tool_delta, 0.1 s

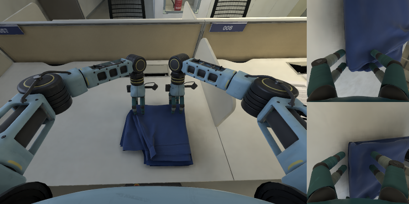R 110 537 343, 2 93 -38, 4 -38 -92, 57, tips 19 -36 131, 19 37 131, -19 37 131, -19 -36 131. L -69 537 338, 1 93 -38, 4 -38 -93, 57, tips 19 36 131, 19 -37 131, -19 -37 131, -19 37 131. Base. Head 0 55. Camera 1349, 0 82 57, 100 0 0

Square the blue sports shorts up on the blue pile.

R500503483508500500499t500500500i500500500m500500500r500500500 L500503482508500500499t500501500i500500500m500500500r500500500 B500500500 E500500
